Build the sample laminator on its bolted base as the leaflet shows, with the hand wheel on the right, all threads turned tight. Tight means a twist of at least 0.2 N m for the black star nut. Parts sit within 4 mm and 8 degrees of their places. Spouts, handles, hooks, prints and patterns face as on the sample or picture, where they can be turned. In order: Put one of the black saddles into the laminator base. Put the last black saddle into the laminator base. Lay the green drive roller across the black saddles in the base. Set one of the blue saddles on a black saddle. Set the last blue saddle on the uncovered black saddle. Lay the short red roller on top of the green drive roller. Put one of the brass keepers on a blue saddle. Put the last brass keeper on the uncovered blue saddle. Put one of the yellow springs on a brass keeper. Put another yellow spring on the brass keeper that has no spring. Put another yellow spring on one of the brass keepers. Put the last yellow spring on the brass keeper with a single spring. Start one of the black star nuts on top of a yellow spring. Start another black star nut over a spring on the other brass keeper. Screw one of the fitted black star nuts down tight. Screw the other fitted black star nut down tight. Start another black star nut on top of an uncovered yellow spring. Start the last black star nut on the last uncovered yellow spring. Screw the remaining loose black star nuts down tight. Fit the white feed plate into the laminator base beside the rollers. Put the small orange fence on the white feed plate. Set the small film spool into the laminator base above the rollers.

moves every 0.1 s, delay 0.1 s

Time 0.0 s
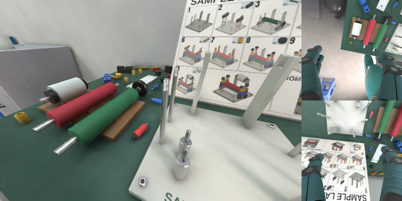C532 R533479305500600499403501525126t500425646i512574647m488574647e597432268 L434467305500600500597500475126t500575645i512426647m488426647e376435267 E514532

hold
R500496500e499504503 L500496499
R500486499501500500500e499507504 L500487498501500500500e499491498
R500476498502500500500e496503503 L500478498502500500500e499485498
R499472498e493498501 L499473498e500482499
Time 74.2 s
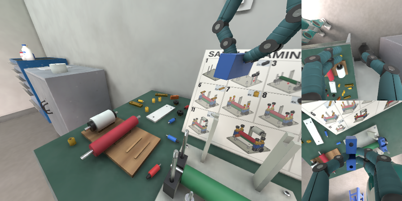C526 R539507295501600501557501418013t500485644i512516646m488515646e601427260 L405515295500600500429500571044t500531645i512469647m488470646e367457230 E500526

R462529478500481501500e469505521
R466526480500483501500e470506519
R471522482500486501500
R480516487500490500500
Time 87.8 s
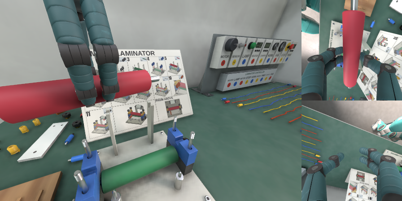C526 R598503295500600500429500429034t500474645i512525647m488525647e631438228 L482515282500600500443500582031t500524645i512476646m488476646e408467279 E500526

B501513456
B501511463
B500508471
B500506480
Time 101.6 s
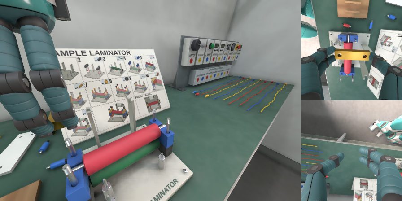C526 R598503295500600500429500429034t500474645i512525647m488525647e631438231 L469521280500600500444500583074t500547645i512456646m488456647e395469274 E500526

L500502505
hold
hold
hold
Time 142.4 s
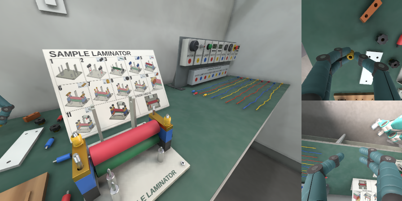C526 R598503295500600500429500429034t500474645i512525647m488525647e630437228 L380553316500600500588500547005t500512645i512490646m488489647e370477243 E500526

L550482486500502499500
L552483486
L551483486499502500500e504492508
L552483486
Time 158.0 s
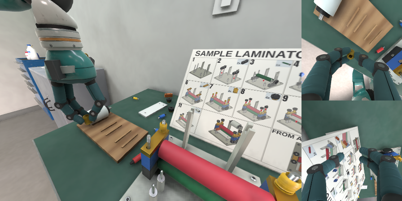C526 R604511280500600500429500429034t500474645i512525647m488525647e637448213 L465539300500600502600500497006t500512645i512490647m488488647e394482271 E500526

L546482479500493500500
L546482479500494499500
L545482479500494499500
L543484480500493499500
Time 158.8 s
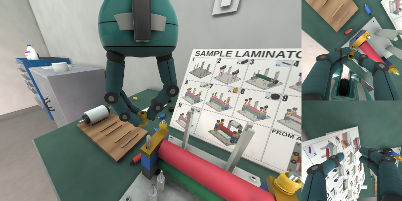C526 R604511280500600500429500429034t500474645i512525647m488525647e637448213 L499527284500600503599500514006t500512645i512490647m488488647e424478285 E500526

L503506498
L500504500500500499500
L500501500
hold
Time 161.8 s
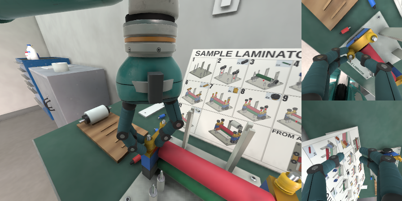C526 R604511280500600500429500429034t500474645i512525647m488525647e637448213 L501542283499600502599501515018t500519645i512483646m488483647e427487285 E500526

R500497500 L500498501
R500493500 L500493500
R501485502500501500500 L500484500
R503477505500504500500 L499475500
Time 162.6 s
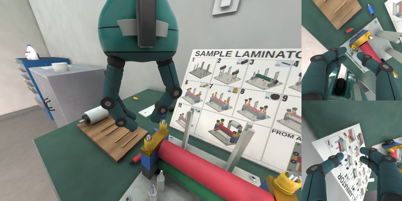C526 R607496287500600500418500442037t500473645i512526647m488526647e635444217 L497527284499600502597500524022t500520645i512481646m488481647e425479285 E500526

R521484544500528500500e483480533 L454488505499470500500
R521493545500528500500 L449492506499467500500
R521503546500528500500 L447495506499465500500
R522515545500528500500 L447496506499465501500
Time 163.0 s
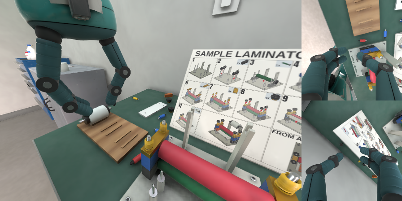C526 R617491306499600500402499480037t500472645i512527647m488527647e629436231 L477522286499600501576500565022t500520645i512481646m488481647e407476279 E500526

R521523542501527499500 L446495507500465501500
R518528537501523499500 L446494507500465500500
R514532528501517500500e486511529 L446494506500465500500e461485462
R509537517501511500500 L446495505500465500500
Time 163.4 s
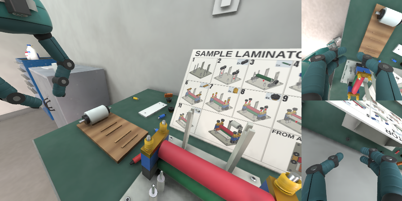C526 R625501323500600499401500517037t500472645i512527647m488527647e621438247 L454519289499600500532500595022t500520645i512481646m488481647e387472265 E500526

R505541509501506499500 L446495506500465500500
R502544503 L446495506500465500500
R500545501500500500500 L447494506500465501500
R500545500e501515507 L446494506500465501500
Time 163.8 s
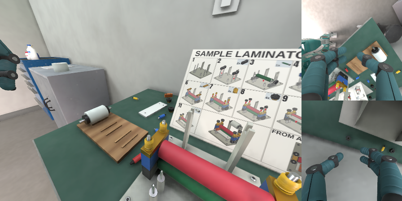C526 R627519327500600500403500524037t500472645i512527647m488527647e619444254 L430517291500600500479500598022t500520645i512481646m488481647e373466247 E500526

R500545500e499514508 L449495506500467500500
R500545500e499517508 L455496505500471500500
R500542500e499518508 L466497503500477501500
R500538500e499517508 L478498502500485501500
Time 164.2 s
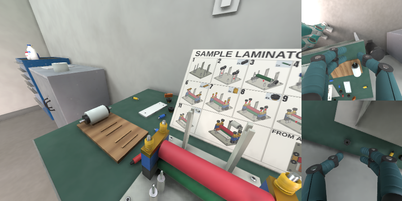C526 R627539327500600500403500524037t500472645i512527647m488527647e619452257 L410515294500600500437500578022t500520645i512481646m488481647e367460233 E500526

R500530500e499514506 L489499502500492500500
R500519500e499509504 L496499501
R500509501
hold
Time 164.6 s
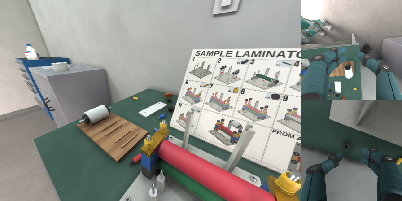C526 R627550327500600500403500524037t500472645i512527647m488527647e619457260 L405514294500600500429500570022t500520645i512481646m488481647e366459230 E500526

R500501500
hold
hold
R504505499
R509511498500499500500
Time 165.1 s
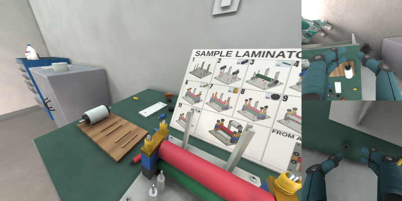C526 R627550327500600500403500524037t500472645i512527647m488527647e619458261 L405515294500600500429500571022t500520645i512481646m488481647e367459230 E500526

R512519497500498500500
R512524497
R508526497
R503523499t500504500i500495500m500496500
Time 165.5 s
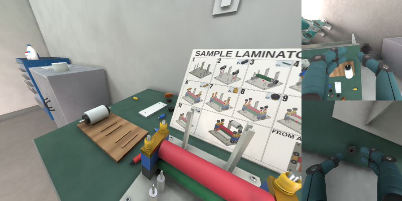C526 R632559325500600500403500522037t500472645i512527647m488527647e619463261 L405515294500600500429500571022t500520645i512481646m488481647e366459230 E500526

R500516500501499500500t500505500i500494500m500495500
R500509500m500495500
R501504500500500500500t500505500i500494500m500495500
R500502500t500504500i500494500m500495500
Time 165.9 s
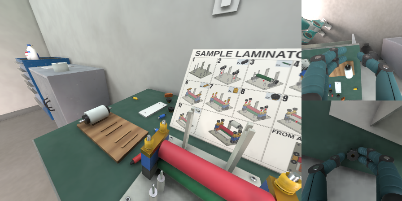C526 R632565325500600500402500522028t500477645i512521647m488522647e619468262 L405514294500600500429500571022t500520645i512481646m488481647e367459230 E500526

Rt500504500i500494500m500495500
R500501500t500500501i500499500m500499500
Rt500508497i500494497m500495498
Rt500516494i500488495m500489496
R500500500t500522490i500484493m500484494 L500501501t500504500i500496500m500496500
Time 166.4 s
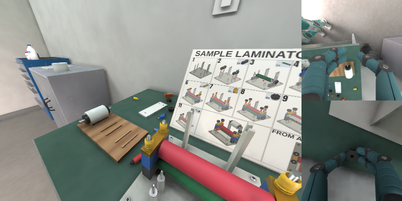C526 R632565325500600500402500522023t500479646i512518647m488519647e619469262 L405515294500600500429500571022t500520645i512481646m488481647e367459230 E500526

R500494500i500485494 L502503506t500508500i500493500m500492500
R500487500t500518493i500486495m500486495e500489498 L504508512t500507500i500493500
R500475500t500513495i500489496m500488496e502481496 L507515522500499500500
R500464500e504477492 L509522532500498500500
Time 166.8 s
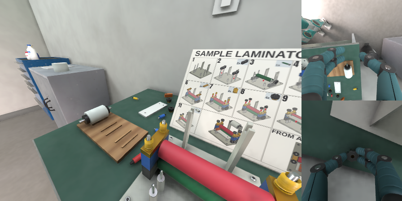C526 R632563325500600500402500522019t500481645i512517646m488519646e619467262 L406516297500600500429500571034t500526646i512475646m488475647e367461233 E500526

R500457500e504476490 L512527539500498500500
R500452501e504476489 L514528543501498501500
R500452500e503477489 L514531544501498501500
R500453499t500515494i500488496e501478490 L514532545500498500500
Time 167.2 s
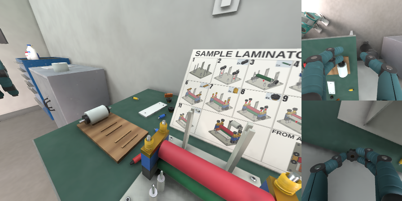C526 R632545325500600501402500522020t500481645i512517646m488519646e621456258 L411527313500600500427500569037t500528646i512473646m488473647e373470249 E500526

R500451500t500514495i500489497 L514530546501498500500
R500451499 L514529545501498500500
R498454495499497500500i500488496m500487496 L513529540500498501500
R495454492500494500500 L511525536501498501500
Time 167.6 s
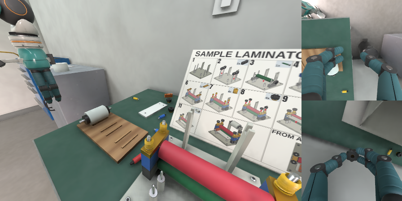C526 R632524325500600500402500522020t500481645i512517647m488519646e621448253 L417540333501600499425501566037t500528646i512473646m488473647e387480265 E500526

R490455483500489500500t500515494e505478479 L508517526
R485457475500485500500 L504510516
R482458470500481500500 L501505507
R481460468500479499500t500518493i500486495m500485495
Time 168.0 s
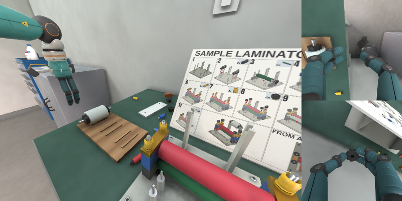C526 R628504318500600501400500507020t500481645i512517647m488519646e624439244 L421548344500600499424500565037t500528646i512473646m488473647e399485273 E500526

R480466467499479499500t500520491i500484494m500484494
R480475467499479500500 L500500500
R480493467499479500500
R480512467499479500500
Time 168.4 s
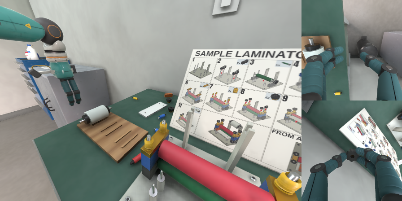C526 R619490304500600501403501475019t500481645i512516646m488519646e629437230 L421548345500600500424500565037t500528646i512473646m488473647e399485274 E500526

R480527467499479500500t500517493i500487495m500485495
R480535467500479501500t500515494i500488495m500487495
R481537469500480501500t500514495i500489496
R483533472499483500500t500517493i500487495m500486495
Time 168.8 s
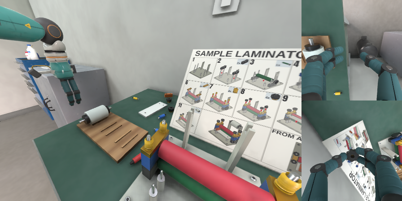C526 R610499290500600501416501446019t500481645i512517646m488519646e635443219 L421548345500600500424500565037t500528646i512473646m488473647e399485274 E500526

R487524480499488500500t500519492i500485494m500484494
R492515488500492500500
R496507494
hold
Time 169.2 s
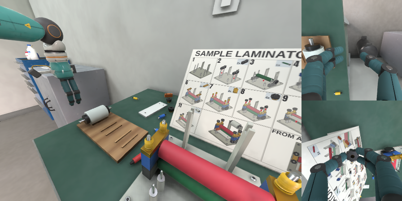C526 R604510281501600500428501430019t500481645i512516646m488518646e637447214 L421548345500600500424500565037t500528646i512473646m488473647e399485274 E500526

hold
hold
B500501498
B501504491
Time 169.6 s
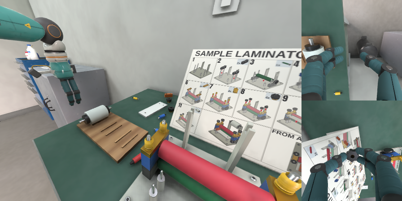C526 R604511280500600500429500430019t500481645i512516646m488518646e637448213 L421548345500600500424500565037t500528646i512473646m488473647e399485274 E500526

B501508481
B502512470
R499499500 B503516460
B504520452
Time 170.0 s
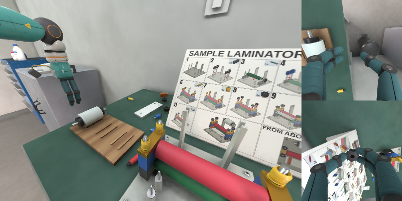C526 R604511280500600500429500430019t500481645i512516646m488518646e638448216 L421548345500600500424500565037t500528646i512473646m488473647e399485272 E500526

B504523444
B505526437
B506528431
B506530427
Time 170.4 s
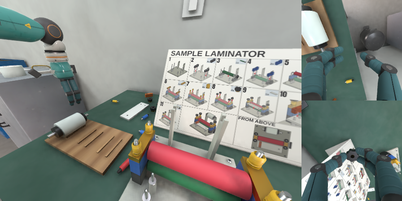C526 R604511280500600500429500430019t500481645i512516646m488518646e638448217 L421548345500600500424500565037t500528646i512473646m488473647e399485271 E500526

B507531423
B507532421
B507532420
B507532421
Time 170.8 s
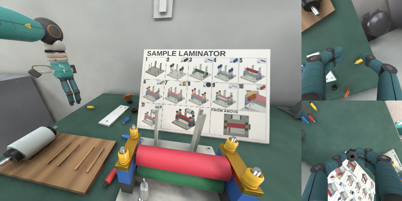C526 R604511280500600500429500430019t500481645i512516646m488518646e638448217 L421548345500600500424500565037t500528646i512473646m488473647e399485270 E500526

B507531423
Rt500514495i500490497m500488496 B506530426
B506528431
B505525437
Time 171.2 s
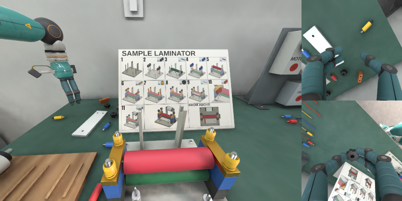C526 R604511280500600500429500430020t500481645i512517646m488519646e638448217 L421548345500600500424500565037t500528646i512473646m488473647e399485271 E500526

B504522444
B504520451
B503517460
B502512470
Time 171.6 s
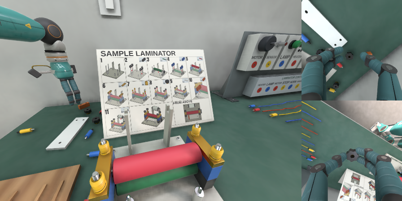C526 R604511280500600500429500430020t500481645i512517647m488519646e638448215 L421548345500600500424500565037t500528646i512473646m488473647e399485272 E500526

B501508480
B501504489
hold
hold
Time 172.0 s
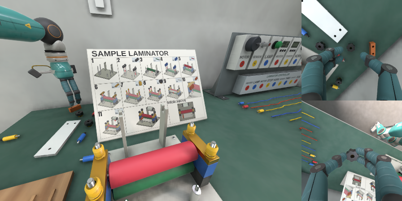C526 R604511280500600500429501430020t500481645i512517647m488519646e637448214 L421548345500600500424500565037t500528646i512473646m488473647e399485274 E500526

hold
hold
L500501500500496500500
L500502500500490500500
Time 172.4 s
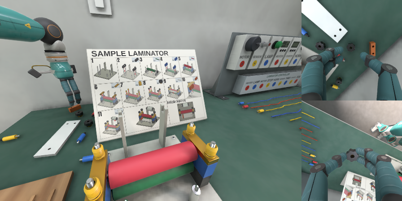C526 R604511280500600500429500430020t500481645i512517647m488519646e637448213 L421548345500600500424500564037t500528646i512473646m488473647e399485274 E500526

L500503500500482500500
L501503500500474500500
L501505500500466500500
L501506500500463500500
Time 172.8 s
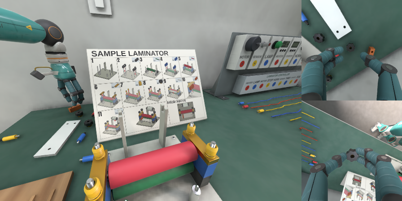C526 R604511280500600500429500430020t500481645i512517647m488519646e637448213 L422549345500600500407500537037t500528646i512473646m488473647e399486274 E500526

L500505500500465500500
L500504500501469500500
L500503500501478500500
L500501501500486500500
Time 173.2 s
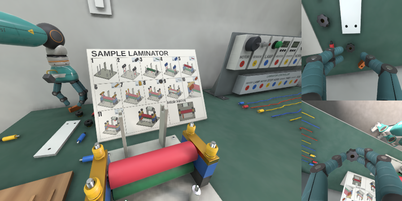C526 R604511280500600500429500430020t500481645i512517647m488519646e637448213 L422552345500600500401500489037t500528646i512473646m488473647e400487274 E500526

L500500501
hold
L500500500500500500500
hold
L500501500
L500508500
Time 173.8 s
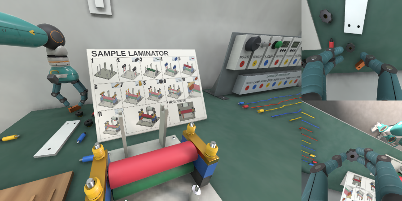C526 R604511280500600500429500430020t500481645i512517647m488519646e637448213 L422552345500600500402500481037t500528646i512473646m488473647e400488274 E500526

L501516500500501500500
L501523501
L501526501t500496500i500504500m500505500
L500520500t500495500i500505500
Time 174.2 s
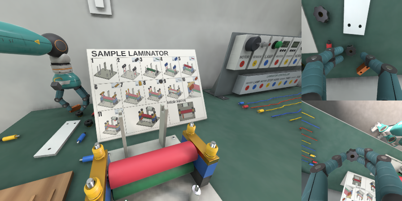C526 R604511280500600500429500430020t500481645i512517647m488519646e637448213 L422559346500600500402500481037t500528646i512473646m488473647e402490274 E500526

L500511500501501501500t500495500m500506500
L500505500t500495500i500505500m500506500
L500503499500500500500t500495500i500505500m500506500
Lt500495500i500505500m500502500
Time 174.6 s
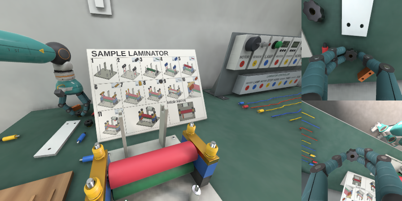C526 R604511280500600500429500430020t500481645i512517647m488519646e637448213 L422564346499600501402500482025t500522646i512479646m488480647e403493274 E500526

L500501500t500500499i500505500m500499500
Lt500495498i500503499m500505498
Lt500487495i500508497m500512496
R499500500 L500500500t500483494i500510496m500513496
R494501500500498500500 L501496499i500510496
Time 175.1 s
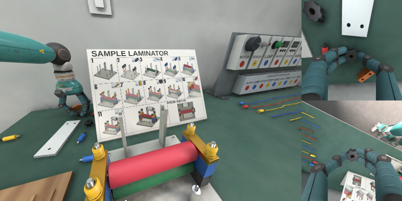C526 R604511280500600500429500430020t500481645i512517647m488519646e637448213 L422564346500600500402500482022t500520645i512482646m488482646e403494274 E500526

R487502500500494500500 L502490496500501500500
R475504499500489500500 L505484488500503500500i500511496m500512496
R464507499500485500500 L511480478500505500500m500513496
R454509499500481500500 L516479467500508500500
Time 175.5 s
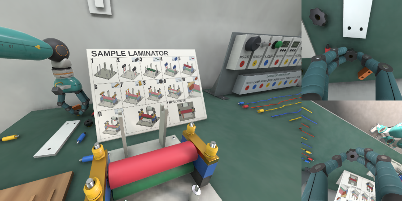C526 R598512280500600500435500424020t500481645i512517647m488519646e636446216 L423560343500600500401500484020t500519645i512482646m488481647e399492273 E500526

R448510499500478500500 L520479459500510500500t500484494m500513495
R445510499500477501500t500515494i500489496e480482539 L522480455500510500500t500482492i500513495m500515494
R445510499500477501500t500517493i500487495m500486495e476481543 L523480453499510500500t500480492i500515495m500517494
R445510499500478501500t500519492i500486495m500484494e471483544 L524479453499511499500t500480491i500515494
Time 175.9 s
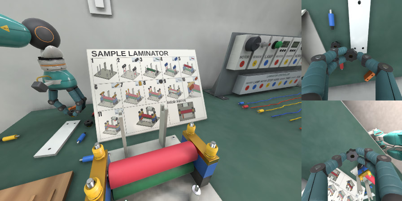C526 R576516280500600500462501407020t500481645i512517647m488519646e630440231 L431552326499600501400499497020t500519645i512482646m488482646e388487265 E500526

R446511499500478501500t500520491i500485494e466487545 L525481453499511499500
R446510499500477500500 L528480457499511500500
R446509499500477500500 L532478461499511500500
R448512499500478501500 L538479465499511500500
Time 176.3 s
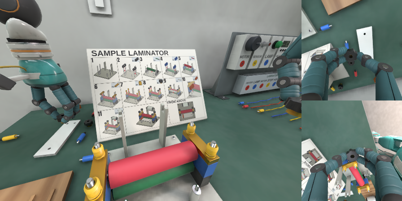C526 R553520280500600500496500400019t500481645i512516646m488519646e615433251 L442543306498600502401498514019t500519645i512482646m488482647e383482260 E500526

R453513499500480501500e459500534 L542479469500511500500
R463514500500485501500e465502526 L544478472500511500500
R475514500500490501500 L544479473499511499500
R487512500500494501500 L543480473499510499500
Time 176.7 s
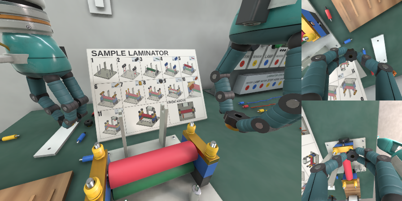C526 R533526280500600500525500403019t500481645i512516646m488519646e598433267 L459534292498600502405497530019t500519645i512482646m488482647e389481267 E500526

R496509500 L540485474499509500500
R499504501 L532492481500508500500
R500501500 L522499486500506500500
L511504493
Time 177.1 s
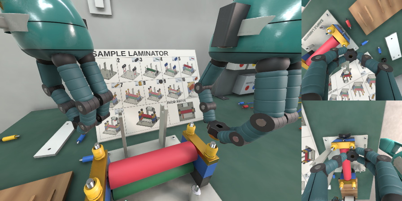C526 R529530280500600500530500405019t500481645i512516646m488519646e594435270 L475528281498600502410497543019t500519645i512482646m488482647e402480276 E500526

L504506497
hold
hold
hold
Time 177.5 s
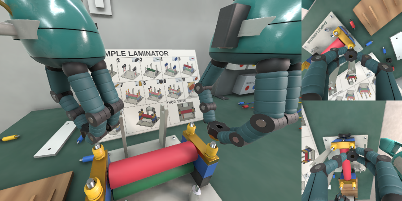C526 R529530280499600500530500404019t500481645i512516646m488519646e594435270 L478529279498600502411497545019t500519645i512482646m488482647e405481278 E500526

R501503501 L500504500
R502507502 L500508500500500499500
R502510502499500500500 L500511500500500498500
R501510502 L499511499
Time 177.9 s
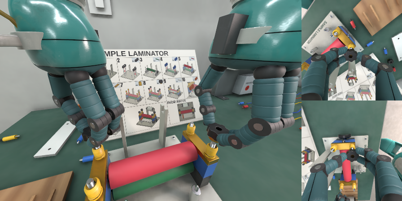C526 R529532280499600500530500404019t500481645i512516646m488519646e594436270 L478532279499600502411498545019t500519645i512482646m488482647e405482277 E500526

R501507501 L499509499
R501505500 L500505500
L500502500
Rt500519492m500483493 L500502500
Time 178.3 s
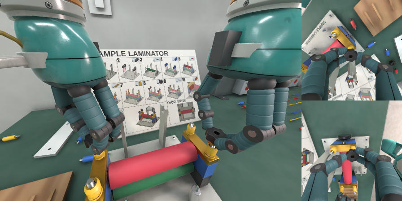C526 R530534281499600499530500404019t500481645i512516646m488519646e594438272 L478535279500600502411499545019t500519645i512483646m488482647e404485277 E500526

hold
hold
R500500499 L500502500500515500500
R500498499 L500502500500532500500
